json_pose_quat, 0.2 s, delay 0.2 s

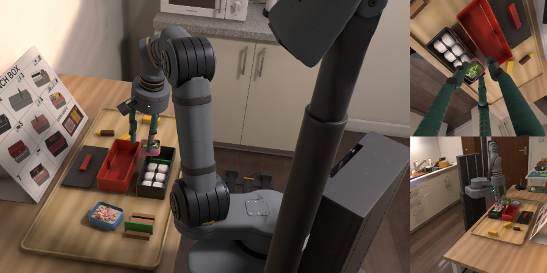R 508 -36 938, 15 0 -99, 74 67 12, 50. Base. Camera -215 601 1672, 50 -63 -59, -75 -66 7
{"arm": {"position": [0.508, -0.036, 0.938], "rotation": [0.069, 0.407, 0.910, 0.032], "gripper": 0.050}, "base": [0.000, 0.000, 0.000]}

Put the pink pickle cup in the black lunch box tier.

{"arm": {"position": [0.508, -0.081, 0.926], "rotation": [0.081, 0.455, 0.886, 0.027], "gripper": 0.048}}
